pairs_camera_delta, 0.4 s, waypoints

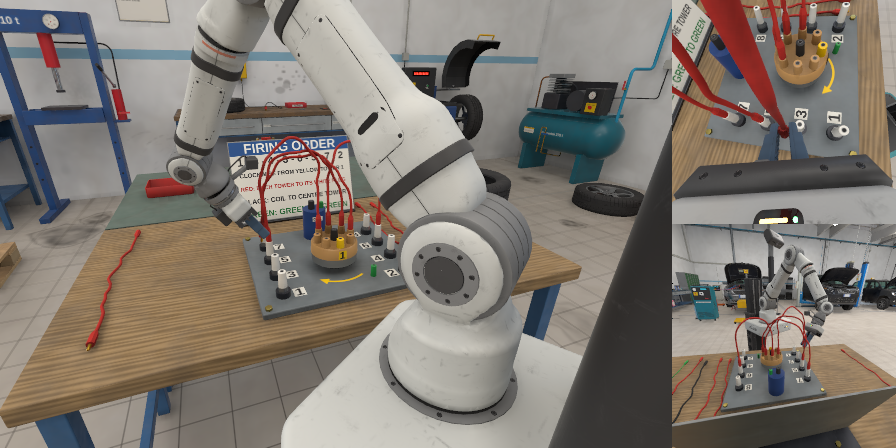R -173 15 800, 46 59 67, 54 41 -73, 13. Base. Camera 475, 0 -91 -40

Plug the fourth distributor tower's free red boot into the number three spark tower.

position x=+25 y=+16 z=-6 rotation rx=+0.0 ry=-3.3 rz=-9.1 grip=-13 | base forward=+0 left=+0 turn_left=+0.0
